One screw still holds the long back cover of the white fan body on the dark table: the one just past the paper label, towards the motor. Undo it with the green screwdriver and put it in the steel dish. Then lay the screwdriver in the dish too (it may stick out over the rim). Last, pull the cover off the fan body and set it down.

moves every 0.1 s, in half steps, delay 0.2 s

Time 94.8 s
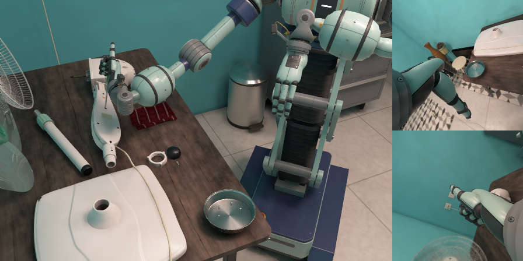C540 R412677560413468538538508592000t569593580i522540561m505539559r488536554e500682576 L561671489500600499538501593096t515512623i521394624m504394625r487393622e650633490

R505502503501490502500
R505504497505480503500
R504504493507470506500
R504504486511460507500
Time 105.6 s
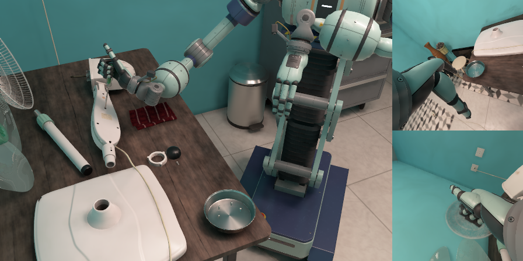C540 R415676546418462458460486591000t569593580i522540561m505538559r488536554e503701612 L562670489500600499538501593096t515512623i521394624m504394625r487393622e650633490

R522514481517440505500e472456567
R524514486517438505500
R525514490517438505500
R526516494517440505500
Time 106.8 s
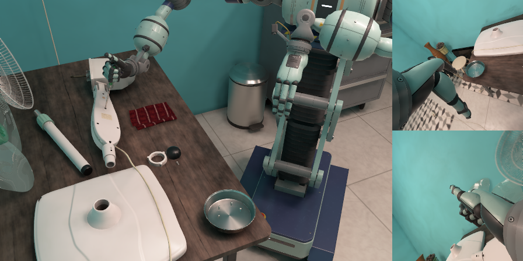C540 R437682536529494405411461475000t569593580i522540561m505538559r488536554e483655646 L562670489500600499538501593096t515512623i521394624m504394625r487393622e650633490

R526512526517438505500
R523512529518438503500
R521512530518440503500
R519510530517442505500
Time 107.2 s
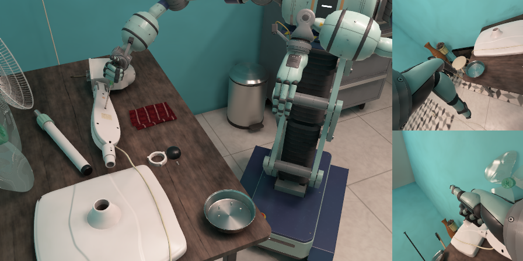C540 R444685541567507426433465435000t569593580i522540561m505538559r488536554e481654642 L562670490500600499538501593096t515512623i521394624m504394625r487393622e650633490

R518510527515446504500
R515510522514456502500
R514508518510468501500
R512508516506476500500
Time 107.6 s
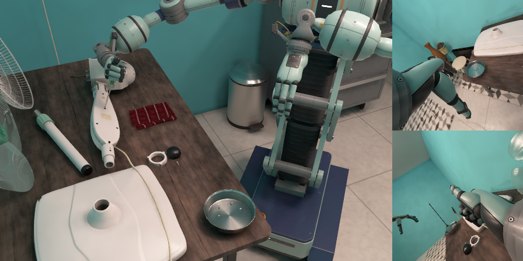C540 R447687547590517459464474411000t569593580i522540561m505538559r488536554e480662629 L562670490500600499538501593096t515512623i521394624m504394625r487393622e650633490

R513504514504480499500
hold
hold
hold
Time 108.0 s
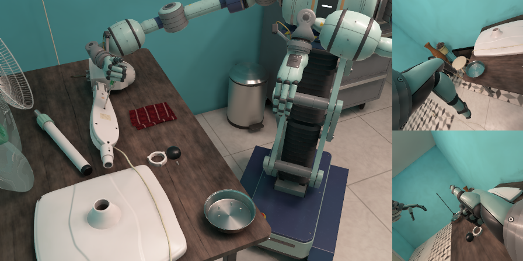C540 R448687550594520474479478405000t569593580i522540561m505538559r488536554e480664614 L562670490500600499538501593096t515512623i521394624m504394625r487393622e650633490

hold
R512494503499500496500
R511488499499502496500
R512482503499502498500
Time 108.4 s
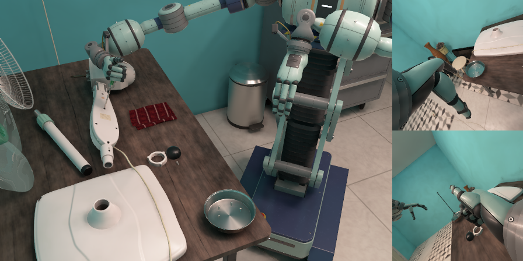C540 R448687550595520474479478405000t569593580i522540561m505538559r488536554e480664613 L562670490500600499538501593096t515512623i521394624m504394625r487393622e650633490

R515480504498504499500
R510480501494516500500
R504484493488530499500
R499490489486540496500
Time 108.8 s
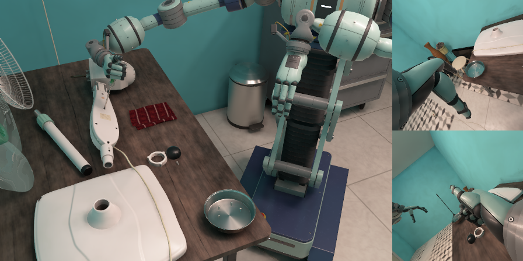C540 R449684548594519471475478406000t569593580i522540561m505538559r488535554e479662620 L561671489500600499538501593096t515512623i521394624m504394625r487393622e650633490

R493492486485548496500e506476557
R488490482482554497500e503470544
R488490482482556497500
R487490486481556495500
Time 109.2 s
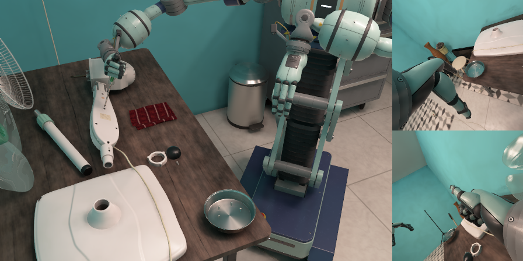C540 R446682543580512442447469421000t569593580i522540561m505538559r488535554e480656636 L561670490500600499538501593096t515512623i521394624m504394625r487393622e650633490

R484488490481556495500
R481488493483556495500e505510512
R481488493482556497500e509536513
R476488498480560497500e516566517
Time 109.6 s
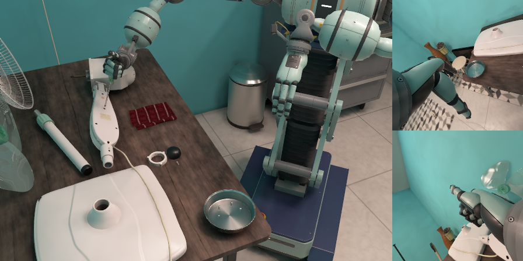C540 R441680538550500413420463454000t569593580i522540561m505538559r488535554e480647643 L561671489500600499538501593096t515512623i521394624m504394625r487393622e650633490

R470488503478566496500e533616523
R468486504479570494500e546652512
R464486509477574494500e553664481
R464482511474580495500e552656437
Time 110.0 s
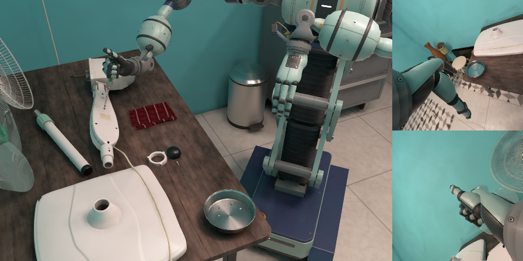C540 R433677535505485401408462501000t569593580i522540561m505538559r488535554e483655647 L561671489500600499538501593096t515512623i521394624m504394625r487393622e650633490

R462484517472586495500e552646398
R462488527470594494500e552628358
R464492536470602494500e548598324
R470492542471602492500e540556308
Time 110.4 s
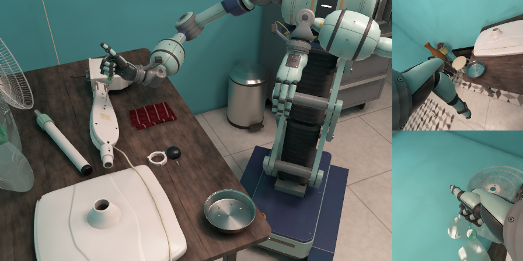C540 R422674539448467421425473561000t569593580i522540561m505538559r488535554e494686640 L561671489500600499538501593096t515512623i521394624m504394625r487393622e650633490

R478492546471596492500e526512308
R487494542475582493500e513480332
R494498538481568493500e504458358
R496498538483562493500
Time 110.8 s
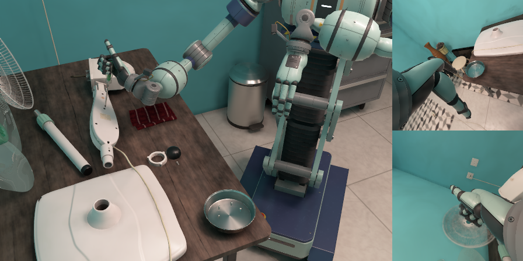C540 R414673550409461484485494599000t569593580i522540561m505538559r488535554e503699607 L561671489500600499538501593096t515512623i521394624m504394625r487393622e650633490

R501498537485554494500
R504500530488544497500
R506500524490536497500
R506502518494520498500
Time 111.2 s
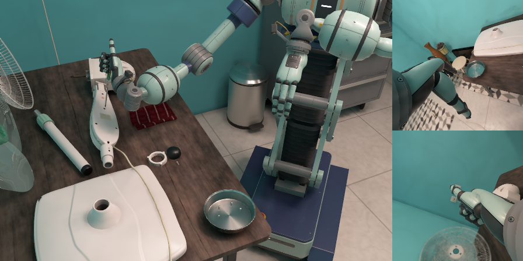C540 R413673558410466528528506596000t569593580i522540561m505538559r488535554e502690584 L561671489500600499538501593096t515512623i521394624m504394625r487393622e650633490

R505504514
R503506511
R504502509
R508500510
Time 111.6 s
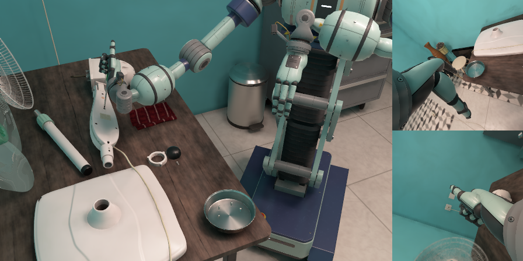C540 R413675560414468540539509592000t569593580i522540561m505538559r488535554e501681575 L561671489500600499538501593096t515512623i521394624m504394625r487393622e650633490

hold
hold
hold
R508494510
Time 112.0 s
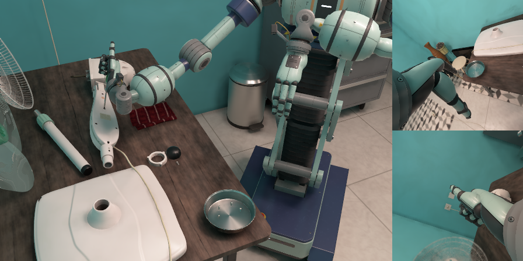C540 R412676560414468540539509592000t569593580i522540561m505538559r488535554e501681574 L561671489500600499538501593096t515512623i521394624m504394625r487393622e650633490

R508496510500502500500
R508498510
R510500511
hold
Rr500504494
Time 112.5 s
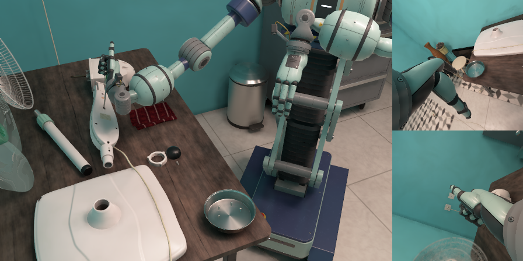C540 R412676560414468540540508591000t569593580i522540561m505538559r488535554e500679573 L561671489500600499538501593096t515512623i521394624m504394625r487393622e650633490

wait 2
R511496513
R511498513
R512500511
R510502511
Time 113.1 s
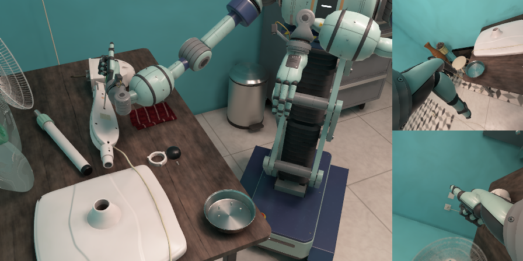C540 R412676560414468540540508591000t569593580i522540561m505538558r488535553e500679573 L561671489500600499538501593096t515512623i521394624m504394625r487393622e650633490

R507502506502492501500
R506504502503484503500
R506504500505480505500
R506504493507472506500
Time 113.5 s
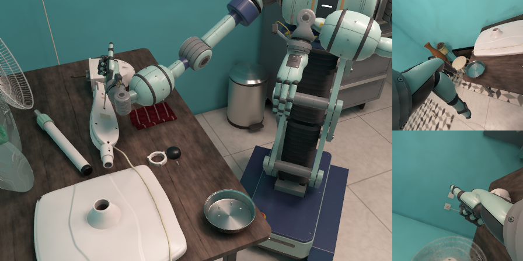C540 R411677559413469538538508592000t569593580i522540561m505538558r488535553e501680573 L562670490500600499538501593096t515512623i521394624m504394625r487393622e650633490

R506504485511464507500e523546531
R505504481513456507500e521546539
R509506475514450508500e514542555
R511506472516444508500
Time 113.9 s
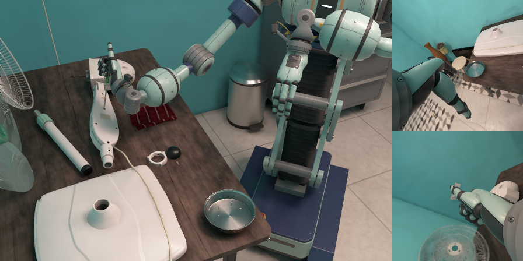C540 R411676556408465518518503598000t569593580i522540561m505538558r488535553e504692584 L561671490500600499538501593096t515512623i521394624m504394625r487393622e650633490

R513508473517440507500
R515508473517440507500
R519510474517440507500
R521512475517440507500e481486582
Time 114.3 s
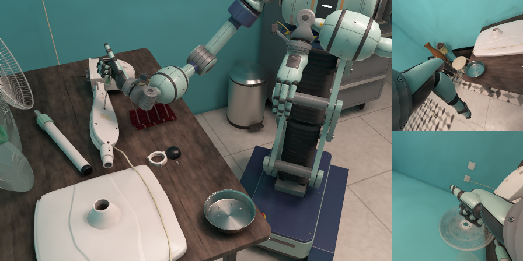C540 R413676548411462477478491597000t569593580i522540561m505538558r488535553e506702603 L562671490500600499538501593096t515512623i521394624m504394625r487393622e650633490

R523514477517438505500
R522514481518438503500
R525516484516438502500
R528516489516440502500
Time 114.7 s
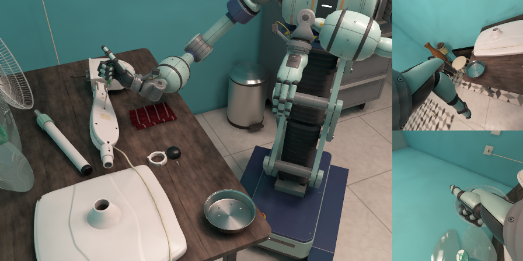C540 R418677541432465436440476576000t569593580i522540561m505538558r488535553e503699625 L562670490500600499538501593096t515512623i521394624m504394625r487393622e650633490

R529518493516440502500e461432548
R528518497516440502500
R529518501516440500500
R529518508516438500500
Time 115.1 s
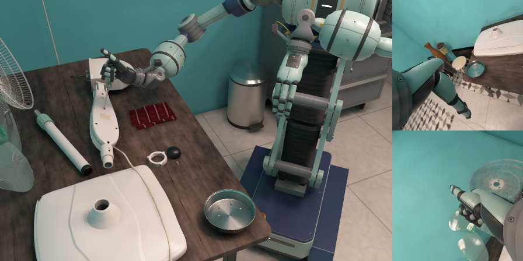C540 R425679536468475409415466539000t569593580i522540561m505538558r488535553e495686643 L562670490500600499538501593096t515512623i521394624m504394625r487393622e650633490

R529516514516438502500
R530514518516440502500
R529514522516438500500
R528516526516438500500e482480464
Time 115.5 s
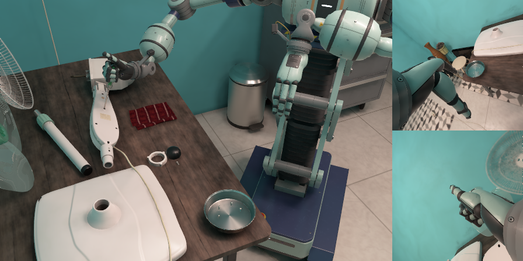C540 R433681535511489401408461494000t569593580i522540561m505538558r488535553e486664648 L562670490500600499538501593096t515512623i521394624m504394625r487393622e650633490

R528516528516438500500e488512460
R525516529518438501500e495540457
R523518529518438501500
R523518529518440501500
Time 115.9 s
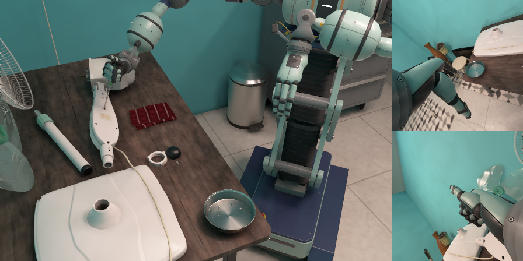C540 R441684538553502415422462451000t569593580i522540561m505538559r488535553e481653643 L562670490500600499538501593096t515512623i521394624m504394625r487393622e650633490

R521516528518444501500
R518514527518446501500
R515510522515454500500
R512508516511468499500
